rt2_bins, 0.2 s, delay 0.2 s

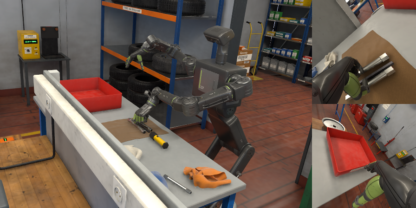R 325 -509 1134, 1 0 -100, 65 -76 0, 96, tips 15 -12 123, 21 106 124, 4 106 125, -13 107 122, -28 104 102. L 451 -176 865, 0 0 -100, -100 -4 0, 8, tips 18 -31 106, 18 -64 108, 7 -44 74, -10 -40 65, -21 -39 59. Base. Camera 1355 1311 1670, -52 -77 -36, -84 53 8

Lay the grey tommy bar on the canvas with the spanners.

0 128 128 128 128 128 128 0 128 128 128 128 128 128 128 128 128 128 128 128 128 128 128 129 136 143 128 128 128 236 128 128 128 128 128 128 128 128 128 128 128 128 128 128 128 128 128 128
